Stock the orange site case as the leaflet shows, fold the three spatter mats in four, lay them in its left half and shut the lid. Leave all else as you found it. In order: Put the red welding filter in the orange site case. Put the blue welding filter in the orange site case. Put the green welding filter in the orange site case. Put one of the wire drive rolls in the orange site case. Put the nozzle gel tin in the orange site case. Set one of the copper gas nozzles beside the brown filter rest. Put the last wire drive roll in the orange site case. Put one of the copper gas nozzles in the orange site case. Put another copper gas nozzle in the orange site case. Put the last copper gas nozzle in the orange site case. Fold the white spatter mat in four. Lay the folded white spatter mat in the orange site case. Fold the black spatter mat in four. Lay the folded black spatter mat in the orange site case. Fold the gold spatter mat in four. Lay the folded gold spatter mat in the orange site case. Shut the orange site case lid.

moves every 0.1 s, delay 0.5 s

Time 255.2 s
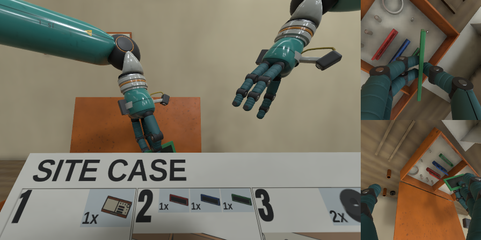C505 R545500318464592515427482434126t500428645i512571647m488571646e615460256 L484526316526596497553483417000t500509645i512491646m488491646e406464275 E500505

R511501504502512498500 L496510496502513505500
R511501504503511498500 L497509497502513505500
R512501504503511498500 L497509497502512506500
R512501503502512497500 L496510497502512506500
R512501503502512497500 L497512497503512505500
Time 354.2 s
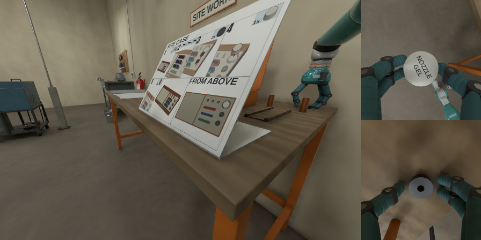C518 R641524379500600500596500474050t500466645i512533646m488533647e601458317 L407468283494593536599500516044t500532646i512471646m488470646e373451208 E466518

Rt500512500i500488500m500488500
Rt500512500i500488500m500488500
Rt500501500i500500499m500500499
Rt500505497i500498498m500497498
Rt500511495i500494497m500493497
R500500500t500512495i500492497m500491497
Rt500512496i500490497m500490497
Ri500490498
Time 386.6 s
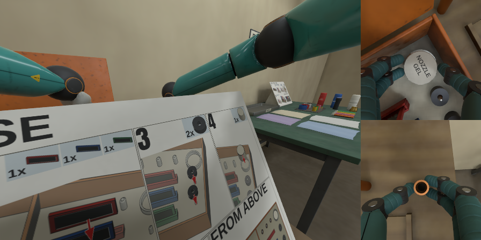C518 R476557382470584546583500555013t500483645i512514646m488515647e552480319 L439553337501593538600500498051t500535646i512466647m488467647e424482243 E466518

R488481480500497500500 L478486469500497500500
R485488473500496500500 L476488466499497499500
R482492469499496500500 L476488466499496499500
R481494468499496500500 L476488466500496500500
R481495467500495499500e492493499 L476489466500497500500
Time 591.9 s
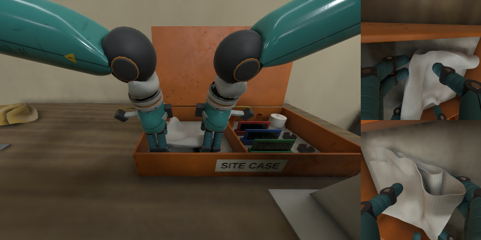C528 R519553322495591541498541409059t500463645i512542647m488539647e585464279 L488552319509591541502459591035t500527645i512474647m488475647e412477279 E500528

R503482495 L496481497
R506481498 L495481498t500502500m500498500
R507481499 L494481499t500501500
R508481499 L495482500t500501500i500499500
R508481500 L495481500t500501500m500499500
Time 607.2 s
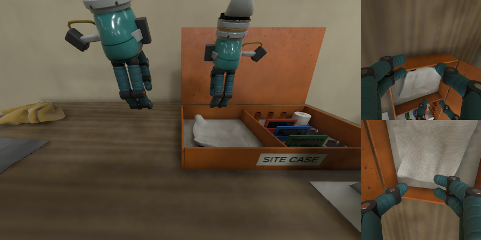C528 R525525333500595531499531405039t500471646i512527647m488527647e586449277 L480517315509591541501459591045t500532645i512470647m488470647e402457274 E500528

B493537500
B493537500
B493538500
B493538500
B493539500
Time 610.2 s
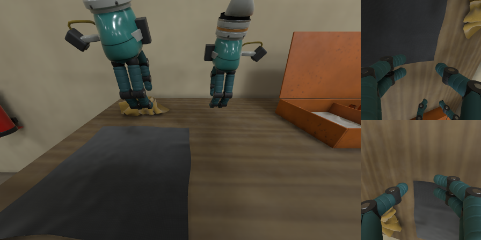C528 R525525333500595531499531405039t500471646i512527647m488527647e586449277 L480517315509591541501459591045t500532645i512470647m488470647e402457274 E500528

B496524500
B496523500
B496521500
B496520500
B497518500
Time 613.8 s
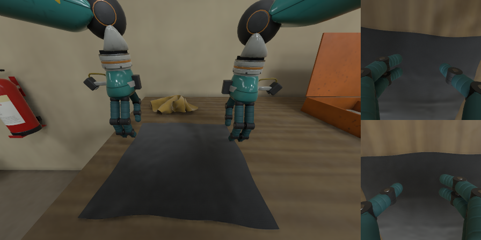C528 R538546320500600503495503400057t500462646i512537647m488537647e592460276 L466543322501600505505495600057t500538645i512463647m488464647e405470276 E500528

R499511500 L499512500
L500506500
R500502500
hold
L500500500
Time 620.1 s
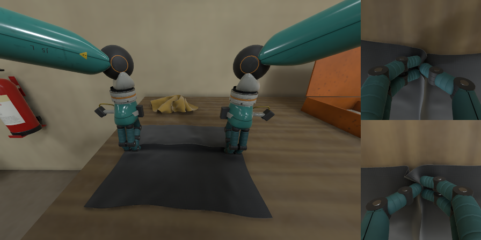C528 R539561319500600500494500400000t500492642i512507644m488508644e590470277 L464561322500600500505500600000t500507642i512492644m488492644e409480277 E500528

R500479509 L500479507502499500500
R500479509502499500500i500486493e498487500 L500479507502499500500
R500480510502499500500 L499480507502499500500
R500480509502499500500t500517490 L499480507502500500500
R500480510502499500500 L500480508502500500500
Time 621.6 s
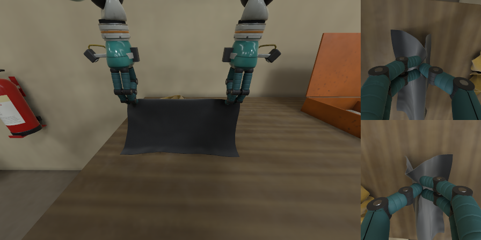C528 R538526335500599512498512401000t500493642i512506644m488508645e590454276 L464526336500599512503488599000t500507642i512493644m488492644e408463278 E500528

R500490513502500500500 L499490513503500500500
R499492510502500500500 L499492509
R500494506502500500500 L500494506
R500497503 L500497503501499500500
hold
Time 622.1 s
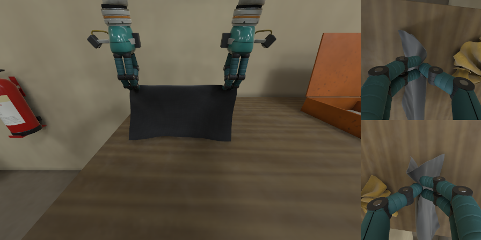C528 R538518345500598519498519402000t500493642i512506644m488508645e586451277 L464518345500598518502482598000t500507642i512493644m488492644e412460279 E500528

hold
hold
hold
hold
R501501500
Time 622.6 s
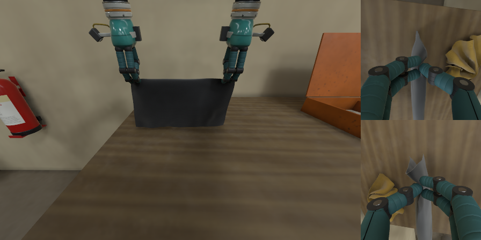C528 R538515349500598521498521402000t500493642i512506644m488508645e584450278 L464514349500598521501479598000t500506642i512493644m488492644e414458280 E500528

hold
hold
hold
hold
hold
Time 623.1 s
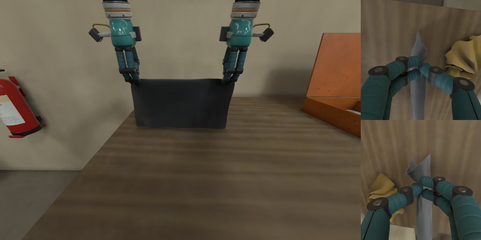C528 R538515349500598521498521402000t500493642i512506644m488507645e584450278 L464515349500598521501479598000t500506642i512493644m488492644e414458280 E500528

hold
hold
hold
hold
hold
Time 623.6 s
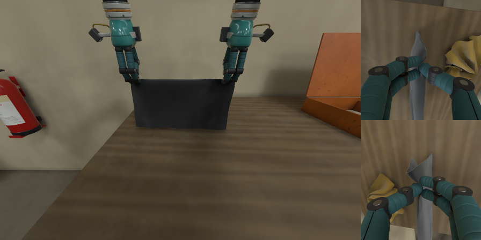C528 R538515349500598521498521402000t500493642i512506644m488508645e584450278 L464515349500598521501479598000t500506642i512493644m488492644e414458280 E500528

hold
hold
hold
hold
hold
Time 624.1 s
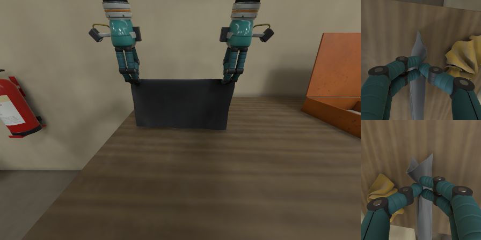C528 R538515349500598521498521402000t500493642i512506644m488508645e584450278 L464515349500598521501479598000t500506642i512493644m488492644e414458280 E500528

hold
hold
hold
hold
R500503497 L500503497
R500506493 L500506493
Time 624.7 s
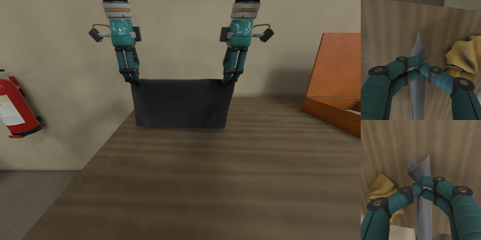C528 R538515349500598521498521402000t500493642i512506644m488508645e584450278 L464515349500598521501479598000t500506642i512493644m488492644e414458280 E500528

R500510489501500500500 L500510489501500501500
R500512486502500500500 L500512487
R500514485 L500514485501500500500
R501514485501500500500 L500514485502500500500
R500514485501500500500 L500514485
R501513485501500500500 L499514486501500500500
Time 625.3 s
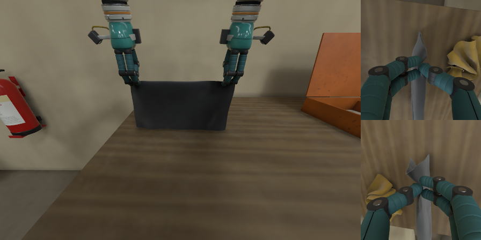C528 R538517347500598521498521402000t500493642i512506644m488507645e585450278 L464516347500598521501479598000t500506642i512493644m488492644e413459279 E500528

R501514485501500500500e508499496 L500513486501500500500
R500514485501500500500 L500513485501500500500
R500513486502500500500 L500513485501500500500
R500513485 L500513485501500500500
R501513485501500500500 L500513485501500500500
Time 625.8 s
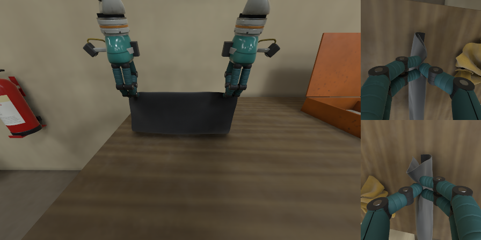C528 R538523339500597524499524403000t500493642i512506644m488507645e591452275 L464523340499597524501476597000t500506642i512493644m488492644e407461277 E500528

R501513485501500500500 L499513485501500500500
R500513485501500500500 L500513485501500500500
R500512485501500500500 L500513485501500500500
R501513485501500500500 L500513485501500500500
R501513485501500500500 L500512485501500500500e494502497
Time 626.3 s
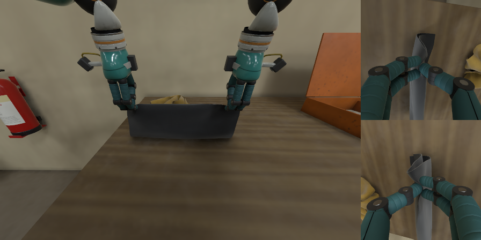C528 R538531331500596527499527404000t500493642i512506644m488507645e595452274 L464530332500596526501474596000t500506642i512493644m488492644e402464275 E500528

R501513485501500500500 L500512485501500500500
R500513485501500500500 L500513485501500500500
R500512485501500500500 L499513485501500500500
R500512485501500500500 L499513485501500500500
R500513485 L500512485501500500500
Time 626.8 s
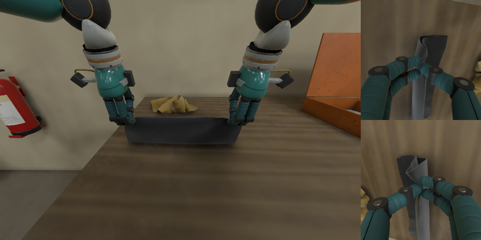C528 R538538323500596529499529404000t500493642i512506644m488507645e598455272 L464538323500596529501471596000t500506642i512493644m488492644e398467273 E500528

R501513485501500500500 L500513484501500500500
R501513485 L500513484
R501512484 L500512484501500500500
R500512484501500499500 L500512485
R500512485 L499512485
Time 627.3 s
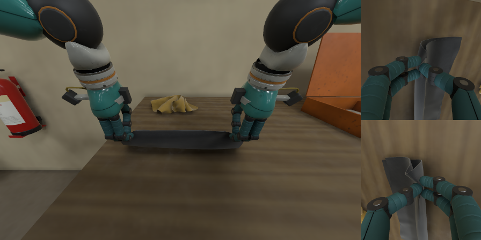C528 R538545314500595531499531405000t500493642i512506644m488507645e601458271 L464545315500595531501469595000t500507642i512493644m488492644e396470271 E500528

R500513484 L499513484
R501513484 L500512485501500500500
R501511487501500500500 L500511487e500505499
R500509489 L500509489
R500507491 L500507492
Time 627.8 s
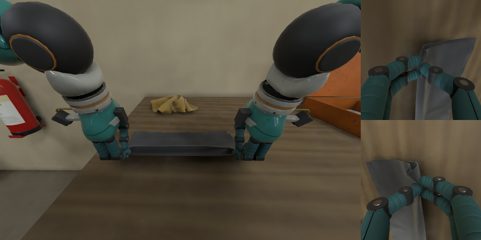C528 R538551307500594533499533406000t500493642i512506644m488507645e602462271 L464551307500595533501467595000t500507642i512493644m488492644e394474270 E500528

R500505493 L500505493
L500503496501500500500
hold
hold
hold
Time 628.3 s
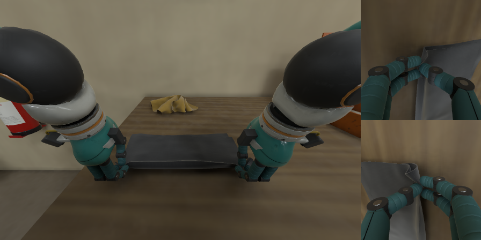C528 R538557299500594534499534406000t500493642i512506644m488507645e603467271 L464557299500594534501466594000t500507642i512493644m488492644e393478269 E500528

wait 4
Rt500514492i500489495m500487494 Lt500485492i500513494m500511495
Rt500502498i500501499m500498498 Lt500498498i500501498m500500499
Rt500487503i500514502m500512501 Lt500513503i500488502m500488502
Rt500481504i500518503m500517502 Lt500519503i500483502m500483502
Rt500482504i500517503m500517503 Lt500519504i500483503m500484503
Rt500490501i500509501m500509501 Lt500510501i500491501m500491501
Rt500497500i500503500 Lm500497500
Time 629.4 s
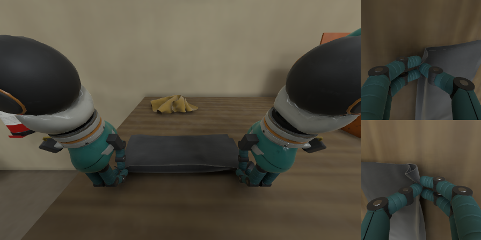C528 R538558298500594534499534406000t500493642i512506644m488507645e603468270 L464558298500594534501466594000t500507642i512493644m488492644e393479268 E500528

hold
hold
hold
R500495498t500499500i500502500m500501500e500494500 L500495498t500501500i500499500m500498500
R500490496t500496500i500504500m500504500e501491499 L500490496t500504500i500496500m500496500
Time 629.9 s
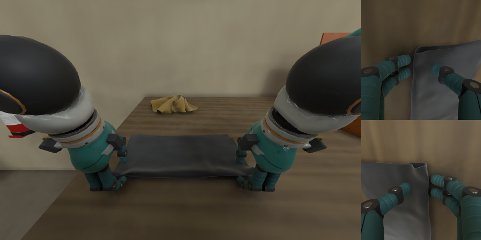C528 R538558298500594534499534406032t500475646i512524647m488524647e603468270 L464558298500594534501466594033t500525645i512476647m488476647e393479268 E500528

R500485494i500504500e502489498 L500484495499500501500
R500483494500501500500t500496500i500504500m500504500 L500482495498501501500t500504500i500496500m500496500
R501483496498503501500t500497500i500504500m500504500 L500483500498503501500t500503500i500496500m500496500
R501485499497505501500t500496500i500504500m500504500 L499486504497505501500t500504500i500496500m500496500
R501487501496505501500t500496500i500504500m500504500 L499487507495505501500t500504500i500496500m500496500
R501488502495506501500t500496500i500504500m500504500 L500488508495506501500t500504500i500496500m500496500
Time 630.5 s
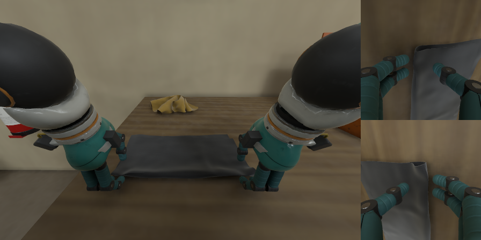C528 R538556297500594534499534406037t500472645i512527647m488526647e603466270 L464555297500594534502466594038t500528645i512473647m488473646e392478268 E500528

R501488502495507502500t500496500i500504500m500504500 L500489509495506501500t500504500i500496500m500496500
R501489502496506502500t500496500i500504500m500504500 L500488509495506501500t500504500i500496500m500496500
R502489502495506501500t500496500i500504500m500504500 L499488509494506501500t500504500i500496500m500496500
R502488503495506501500t500496500i500504500m500504500 L499488509495506501500t500504500i500496500m500496500
R501488503496507502500t500496500i500504500m500504500 L499489509495506501500i500496500m500496500e504488503
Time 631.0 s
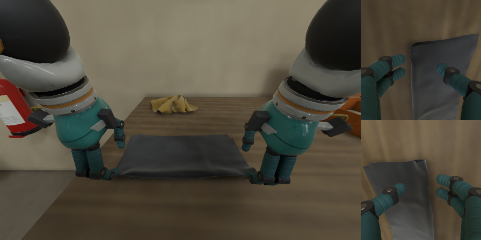C528 R538548295501595531493531405047t500467645i512532647m488532647e604460269 L463548298500596529508471595048t500533645i512468647m488468646e392471268 E500528

R502489502496507502500t500496500i500504500m500504500 L500489509495506502500t500504500i500496500m500496500
R502488502495506501500t500497500i500504500m500504500 L500489508495507502500i500496500m500496500
R501488502495506501500t500496500i500504500m500504500 L500488508495506501500t500504500i500496500m500496500
R501490502496505501500 L499489508495505501500
R501492502497505501500t500497500i500503500m500503500 L500492507496505501500t500503500i500497500m500497500
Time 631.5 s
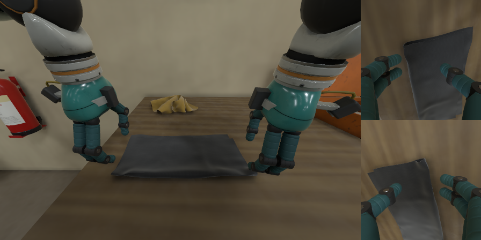C528 R539542296501598522481522404058t500461645i512537647m488537647e605456268 L463542302501598520519481596059t500539645i512463647m488463646e393466269 E500528

R501493501497504501500 L501494505497504500500
R501495501i500501500 L500495503498502500500
R500498501499501500500
hold
hold
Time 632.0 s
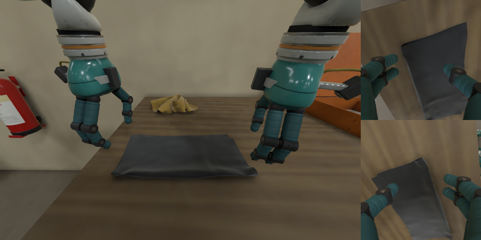C528 R540535297500599513468513406070t500456645i512543647m488543647e606453267 L463535307500600509532491595070t500544645i512457647m488457646e395462271 E500528

hold
R498500500500503500500i500501500m500501500 L502500503500503500500
R494501500500506501500t500498500i500502500m500502500 L504501507500506500500t500502500i500498500m500498500
R491502501500509501500e492499505 L507502511499509501500
R489502501500511501500t500497500i500503500m500503500 L509502513499511501500t500503500i500497500m500497500
R487502501499512501500t500498500i500502500m500502500 L510502515499511500500
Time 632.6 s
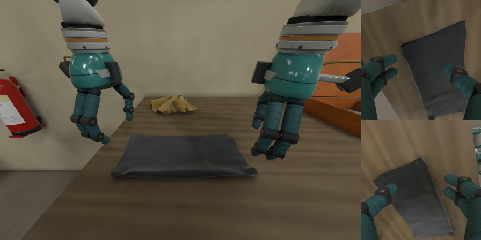C528 R540533298500599511465510407072t500455645i512544647m488544647e606452267 L463533308500600507534494594072t500545645i512456647m488456646e396461271 E500528

R487503500499513501500t500498500i500503500m500503500 L510503515499512500500t500503500i500497500m500498500
R487503500500513501500i500502500m500502500 L509503515499512500500i500498500m500498500
R487502501500513501500t500498500i500503500m500503500 L509502515499512500500t500502500i500498500m500497500
R487502501499513501500t500498500i500502500m500502500 L510502514499512500500m500498500
R488502501499512501500t500497500i500502500m500502500 L510502514499512500500t500502500i500497500m500497500
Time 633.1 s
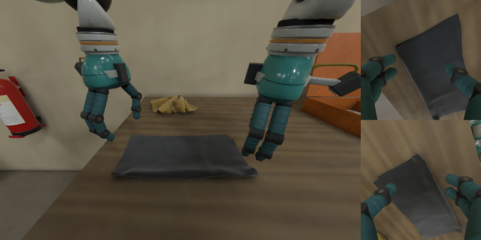C528 R537534298500599511454510412076t500453645i512546647m488546647e603452269 L466534312499600506546495589076t500547645i512454647m488454646e400462274 E500528

R488503501499512501500 L509503515499511500500i500498500m500498500
R487503501500513501500t500497500i500502500m500502500 L509503515500511501500t500503500i500497500m500498500
R487502501500513501500i500502500m500502500 L510503514500512501500m500498500
R487502501500512501500t500498500i500503500m500503500 L510503514499512500500t500502500i500498500m500498500
R487503501499512501500i500502500m500502500 L511503513499512500500
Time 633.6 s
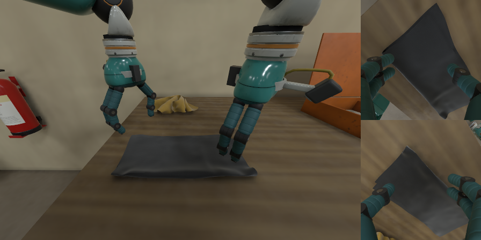C528 R530536298501600509433507426082t500450645i512549647m488549647e597454273 L471535320500600503564498576082t500550645i512451647m488451646e408464278 E500528

R486505501499513501500 L513504512500512500500
R485507502499513501500e485503507 L515507509500512500500
R484508503500513501500 L517509507500512500500
R483509503500512501500 L518509506500512500500
R482509503499512501500 L519508506500512500500
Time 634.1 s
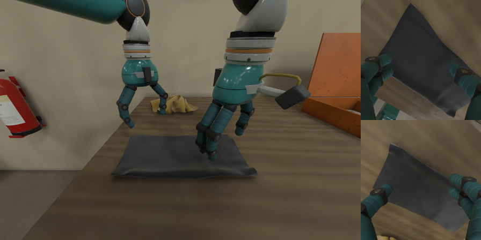C528 R523537299501600508419505442087t500447646i512551647m488551647e591456276 L476537327499600501578500562087t500553645i512448647m488448646e418467281 E500528

R483510503499513501500 L519510505500511500500
R483509503499513501500 L519510506500511499500
R483509503500512501500 L519510506500512499500
R483510503500512500500 L519510506500512500500
R484511503499512500500 L518511505500511500500
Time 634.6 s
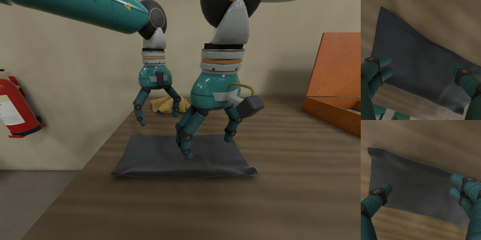C528 R514540300501600507407503465089t500446646i512553647m488553647e583459280 L485540332500600500591501541089t500553645i512448647m488448646e429470284 E500528

R485512503499511501500 L516513505501510500500
R489515502500508501500 L511516503501507500500
R494518501500504500500 L506518502500504500500
R498517501500502500500 L502516501
R499513500 L501513500
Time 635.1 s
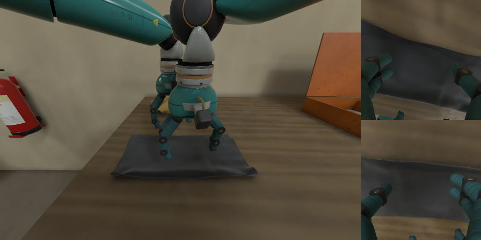C528 R505546302501600505401501488089t500446646i512553647m488553647e573464283 L495546335500600498598501519089t500553645i512448647m488448646e443474284 E500528

R500507500 L500507500
hold
hold
hold
R501502500 L500502501
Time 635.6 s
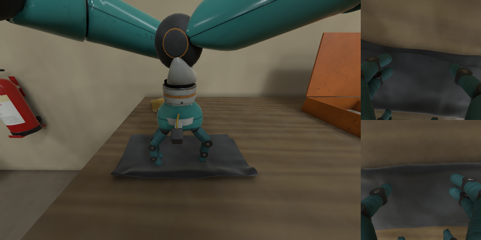C528 R500554303501600503400501501089t500446646i512553647m488553647e567470283 L500554337499600498600501508089t500553645i512448647m488448646e452480282 E500528

R501504501e499499500 L500504501
R500506501 L501506501
R500506500 L501507501
R500507500 L500507501
R500506501 L500506501
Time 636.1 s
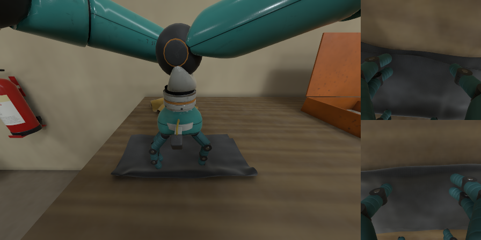C528 R500556303501600504400501501089t500446646i512553647m488553647e567471283 L500556337500600499600501508089t500553645i512448647m488448646e453481282 E500528

R500504500 L500504501
R500503500 L500503501
hold
hold
hold
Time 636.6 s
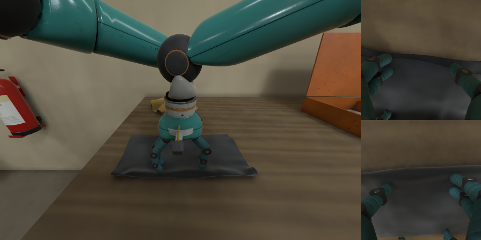C528 R500559303501600503400501501089t500446646i512553647m488553647e566472283 L500559337500600498600501508089t500553645i512448647m488448646e455483281 E500528

R501501500 L500501500
R501503500 L500503500
R500504500 L500505500
R500504499 L500505500
R500504500 L500506500
R501504500i500499500 L500505500500500499500
Lm500500501
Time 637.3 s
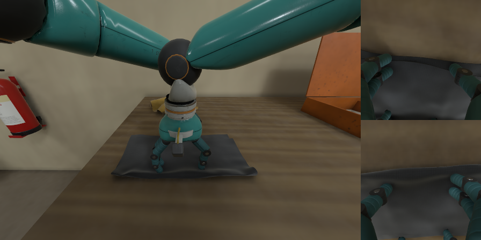C528 R500560303500600504400500501089t500446646i512553647m488553647e566473283 L500560338500600499600501508089t500553645i512448647m488448646e456484281 E500528

R500505500
R500504500t500505500i500493501m500495500 Lt500494500i500505500m500507501
Lt500495500m500506500
Rm500495500 Li500505500
Ri500494501m500495500 Li500506500m500506500
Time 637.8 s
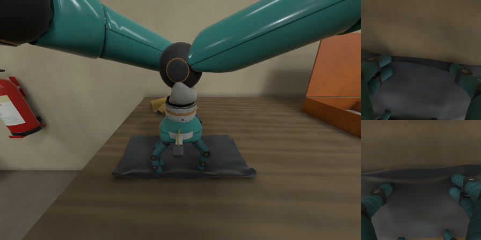C528 R500561303500600504400500501090t500446646i512554646m488553647e566474283 L500561338498600499600502508089t500553645i512447647m488447646e458484280 E500528

Rt500503500i500494500 Lm500506501
Rt500498500i500498500m500499500 L501503500t500502500i500501500m500503501
Rt500509500i500490501m500491500 Lt500490500i500509500m500511501
R502504500t500521498i500481500m500482499 L502504501t500479499i500518500m500519500
Rt500530496i500474499m500476498 Lt500471496i500524498m500526498
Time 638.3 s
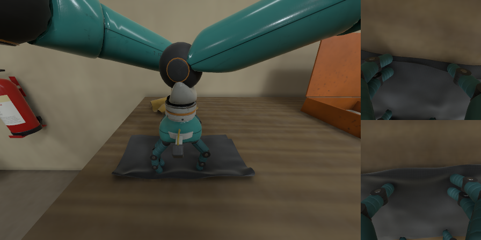C528 R500561303499600504400499501085t500449645i512552646m488550646e566474283 L500561338498600499600502508084t500550645i512449646m488449646e458484281 E500528

Ri500477498m500481497 Lt500476496i500521498m500525498
R502505499t500520495i500476497m500481497 Lt500481495i500520497m500523497
R502505499t500509499m500488499 Lt500492499i500512499m500515499
Rt500502501i500491500m500494500 Lt500498501i500506500m500508500
R501504499t500498503i500497502m500498502 L500503501t500502503m500503502
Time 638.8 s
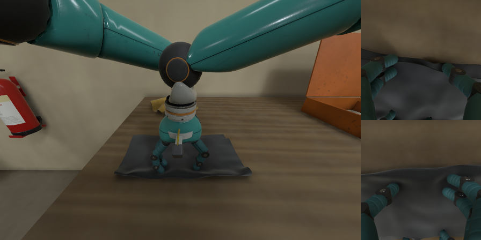C528 R500561303499600504400499501061t500462645i512544646m488538646e566474283 L500561338499600499600502509061t500537645i512461646m488458646e457484281 E500528

Rt500497503m500500502 L500504500t500503503i500500502
R502505499t500497502i500500502m500501502 Lt500504502m500501502
R502506499i500500502
Lt500503502i500499501
Rt500497501i500502502m500503501 Lt500503502i500498501m500499502
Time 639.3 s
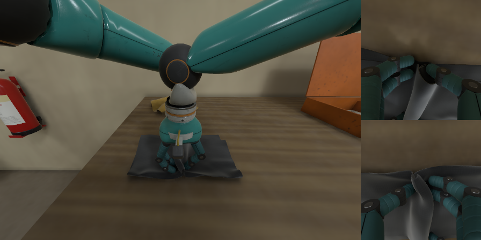C528 R500562303500600504400500501018t500483642i512520643m488517644e566474283 L500561338499600499600501509018t500517642i512482644m488481644e457484281 E500528

Rt500494501i500506502m500508501 Lt500506502i500493502m500494502
Rt500490502i500510503m500513502 Lt500511501i500489501m500489501
R502506499t500489501i500511502m500514501 Lt500511501i500488501m500488502
R501505499t500490501i500512502m500513501 L500505501t500510501i500487501m500487502
Rt500491501i500513502m500512501 L499504501t500507500i500488501m500488502
Rt500493502i500513503m500511502 Lt500505500i500489501m500488502
R500505499i500512503m500510502 Li500491501m500489502
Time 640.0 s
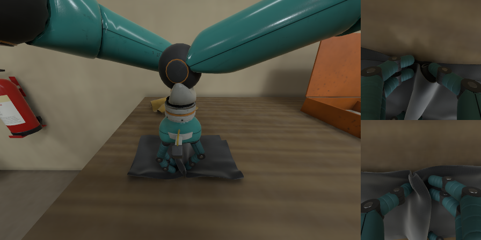C528 R500561304500600504400500501023t500478644i512519644m488518645e566474283 L500561338500600499600500508024t500522645i512481646m488481645e457484281 E500528

Rt500503500i500500502m500498501 Lt500496500i500502501m500501502
R500505499t500505500i500497501 Lt500490500
Rt500506500m500495500 Lt500493500m500503501
R501505500t500505500i500496501m500495500 Lt500495500i500504500m500503501
Rt500505500m500495500 Lt500497500i500505500m500504501
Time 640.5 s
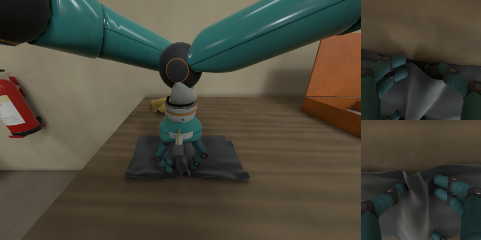C528 R500561303500600504400500501045t500467645i512528645m488530646e566474283 L501561338500600499600501508047t500534645i512469646m488471645e457484281 E500528

Rt500502500i500500501m500499500
Rt500511497i500492499m500493498 Lt500499500i500500501m500500501
Rt500520493i500484496m500486496 Lt500489497i500507499m500507499
R502506499t500522491i500482495m500484495 Lt500481493i500514496m500514496
Rt500512495i500488497m500489497 Lt500480492i500516495m500516496
